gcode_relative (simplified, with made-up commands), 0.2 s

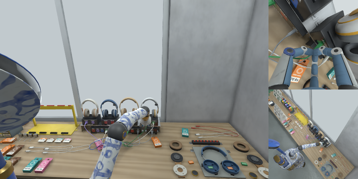R 706 -242 107, 57 -4 -82, 35 -89 29, 0, tips 0 -8 133, 6 3 131, -4 8 135. Base. Camera -312 -239 784, 94 8 -33, 7 -100 -4

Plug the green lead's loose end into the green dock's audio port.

G91 G1 X-25.3 Y7.6 Z9.6 A0.0 B0.0 C1.2 S0.0
M100 (thumb) 0.0 -18.2 10.2
M100 (index) 17.9 10.6 13.5
M100 (middle) -21.7 13.8 16.8
